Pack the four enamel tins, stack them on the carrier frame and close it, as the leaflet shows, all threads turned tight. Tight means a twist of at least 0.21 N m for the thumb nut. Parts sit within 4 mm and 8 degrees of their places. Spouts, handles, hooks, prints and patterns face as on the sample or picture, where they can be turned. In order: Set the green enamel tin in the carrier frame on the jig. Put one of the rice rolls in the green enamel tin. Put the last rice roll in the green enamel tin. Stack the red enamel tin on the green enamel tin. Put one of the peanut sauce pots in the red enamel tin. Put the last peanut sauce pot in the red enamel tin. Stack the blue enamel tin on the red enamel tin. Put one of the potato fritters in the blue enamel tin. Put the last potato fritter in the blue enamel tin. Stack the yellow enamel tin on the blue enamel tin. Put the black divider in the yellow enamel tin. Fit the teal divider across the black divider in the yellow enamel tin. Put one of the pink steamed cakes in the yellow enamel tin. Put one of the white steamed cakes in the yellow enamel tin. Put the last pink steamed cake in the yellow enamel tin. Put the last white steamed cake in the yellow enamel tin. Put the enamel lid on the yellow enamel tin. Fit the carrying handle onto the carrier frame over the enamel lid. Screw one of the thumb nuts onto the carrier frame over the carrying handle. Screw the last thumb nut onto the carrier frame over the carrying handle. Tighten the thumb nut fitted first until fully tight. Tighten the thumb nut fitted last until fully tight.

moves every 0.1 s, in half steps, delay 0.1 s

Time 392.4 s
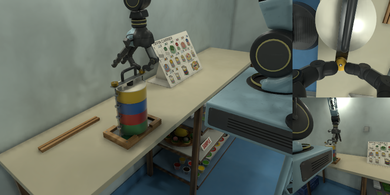C526 R491581480500600500422500563010t500482657i530625657m500516659r470624658e565430445

R501508502500594500500m500501503
R503508501500594500500
R503506501499588498500t500500503
R503500501499558498500m500502503
R503492501502518499500
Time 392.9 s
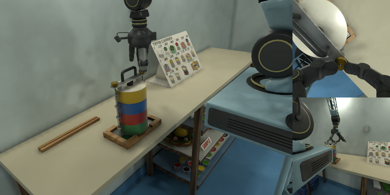C526 R491580480499600499490501600010t500482658i530625657m500515660r470624658e563430441

R501492502500468500500t500499502
R500494500500428500500t500499500m500501500
R498498501500410500500t500500499m500500499
R499500498501408502500t500500498m500499498
R499500498498408501500e511500522
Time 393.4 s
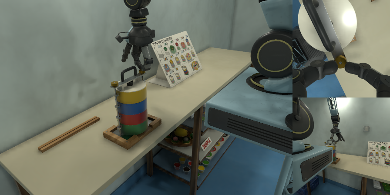C526 R491579480500600500448500585012t500481659i530625657m500517661r470624658e564430442

R500500500498406501500
R498500501498408501500
R499500498498408501500
R501500497500408500500
R502502499500414500500
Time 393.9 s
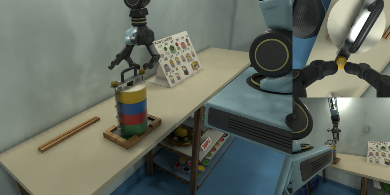C526 R491579480500600499402500518011t500482658i530625657m500516660r470624658e566430446

R501510497500444500500
R499516498498484501500
R498514501500534500500
R499508503500572500500
R499508503500592500500
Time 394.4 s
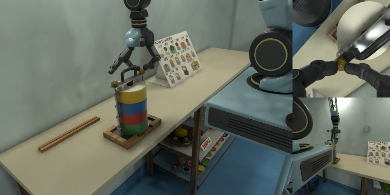C526 R491581480500600500400500501010t500482657i530625657m500515659r470624658e566430448

R501508502500596500500t500500502m500501502
R501508502502596499500
R502508503501596497500
R502508503499596498500m500502503
R502508503500596500500
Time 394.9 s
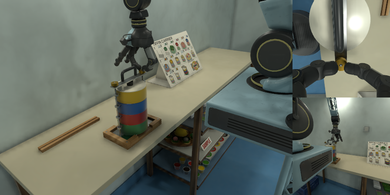C526 R491581480500600500434500575010t500482657i530625657m500515659r470624658e564430444

R502508503502594499500t500499502
R504506502502588499500
R504500502500558500500t500499503m500503503
R503492501500520500500
R500492500500470500500
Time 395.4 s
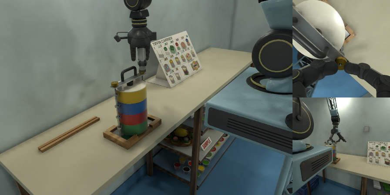C526 R492580480499600500494500600011t500482658i530625657m500516660r470624658e562430440

R497494499500430500500t500499500
R498498501500410500500t500500499m500499499
R500500500498406501500t500501498m500498498
R500500500498408501500
R500500500498408501500m500499499
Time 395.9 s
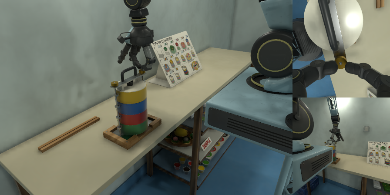C526 R491579480500600499434500575012t500481659i530625657m500517661r470624658e564430442

R500500500501408502500
R499500498501408502500
R501498497500408500500
R500502500498412501500e511502522
R500510500498444501500
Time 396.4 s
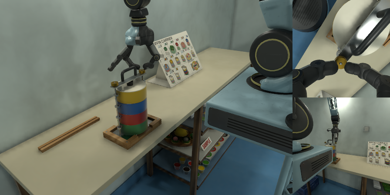C526 R491579480500600500400500502011t500482658i530625657m500516660r470624658e566430445

R500518500500484500500
R500514500500534500500
R500508500500572500500
R500508500499592498500
R500508500499596498500
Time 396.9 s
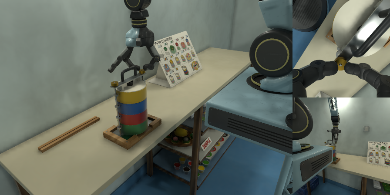C526 R491581480499600500401499517010t500482657i530625657m500516659r470624658e566430447

R501508502499596498500t500499502m500501502
R501508502502596499500
R501508502502596499500
R503508501502596499500
R503508501500596500500
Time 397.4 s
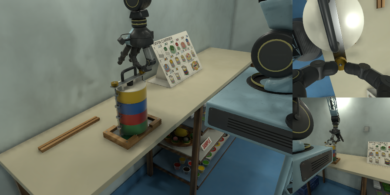C526 R491581480500600500447500585010t500482657i530625657m500515659r470624658e563430443

R503506501500590500500m500502503
R501498502499558498500t500499503
R500492500499518498500
R500492500500468500500
R499494498501430502500t500499500
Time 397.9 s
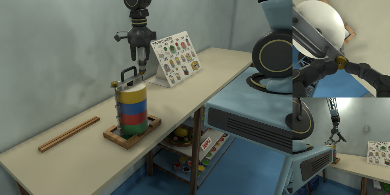C526 R492580480500600499491501600012t500481659i530625657m500517662r470624658e562430440

R500498500501410502500t500501499m500500499
R497500499500408500500t500501498m500499498
R500500500500408500500
R499500498498408501500
R500500500498406501500
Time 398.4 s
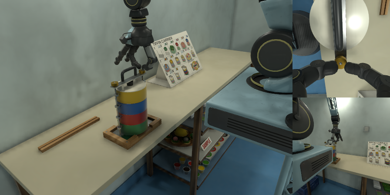C526 R491579480500600500423500563011t500482658i530625657m500516660r470624658e564430442

R500500500498406501500
R500500500500408500500e512502520
R501500497500414500500
R502500499500444500500
hold
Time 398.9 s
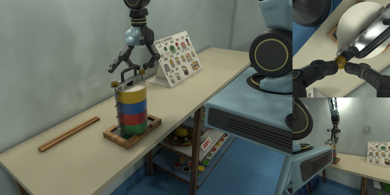C526 R491579480500600500401500489010t500482658i530625657m500516660r470624658e567430446

hold
hold
R500510500
R500518500500506500500
R500516500500536500500
R499510503500572500500
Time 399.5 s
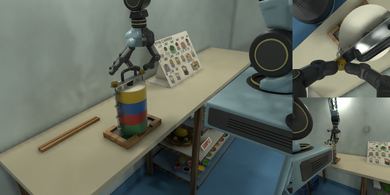C526 R491581480500600500401500486010t500482657i530625657m500516659r470624658e566430448

R499508503500592500500
R499508503500594500500t500499502m500500502
R501508502500594500500
R501508502500594500500m500501503
R501508502501596497500
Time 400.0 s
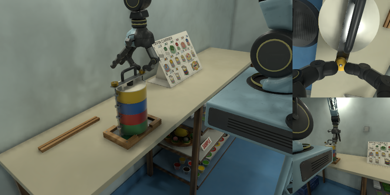C526 R491581480499600500417500556010t500482657i530625657m500515659r470624658e564430444

R501508502501594497500t500499503
R503510501500594500500m500502503
R503508501500588500500
R503500501500558500500m500503503
R501494502500518500500
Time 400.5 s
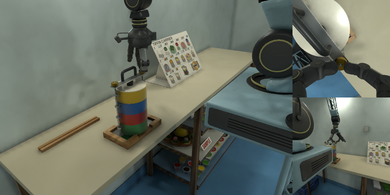C526 R491581480499600500484500599009t500482657i530625657m500515659r470624658e562430440

R500492500500468500500
R500494500500430500500
R498498501500410500500t500500499m500499499
R498500501500408500500m500499498
R500500500500408500500
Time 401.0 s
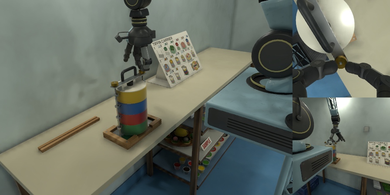C526 R491580480500600500455500589013t500481659i530625657m500517662r470624658e563430441

R499500498498408501500t500500499m500499499
R499500498498406501500
R500500500499406503500
R502500499501408502500
R501502497500414500500
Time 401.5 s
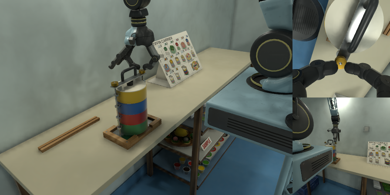C526 R491580480500600500403500526011t500482658i530625657m500516660r470624658e565430444

R499510498500444500500
R500518500500484500500
R501514502500534500500
R501510502500572500500
R501510502499592498500
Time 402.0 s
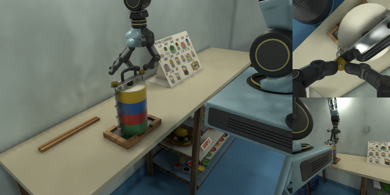C526 R491581480499600500400499494010t500482657i530625657m500516659r470624658e565430446

R501508502499596498500m500501502
R500508500499596498500t500499502
R502508499500596500500m500502503
R503508501502596499500t500499503
R503508501502596499500m500503503
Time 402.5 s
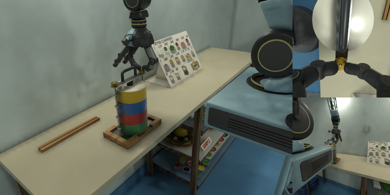C526 R491581480500600499427500568009t500482657i530625657m500515659r470624658e563430442

R503508501500596500500
R500508500500590500500t500498503m500503503
R500500500499560498500
R500492500499520498500m500503503
R500492500500468500500t500498503m500503503
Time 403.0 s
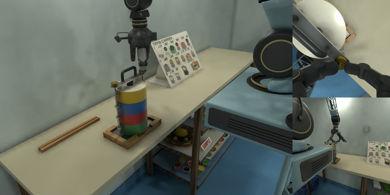C526 R492581480500600499492501600010t500483658i530625657m500515660r470624658e561430439

R500496500501430502500t500499501m500502501
R497500499501412502500t500500499m500499499
R497500499500408500500t500501498m500498498
R500498500500406500500
R500498500498406501500
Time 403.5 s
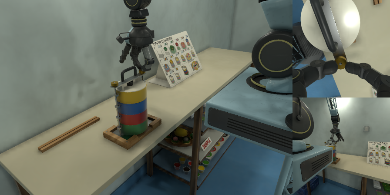C526 R491580480500600500441500581012t500481659i530625657m500517661r470624658e563430440

R499500498498408501500e512500520
R499500498498408501500
R502500499500408500500
R502500499500414500500
R501502497500444500500
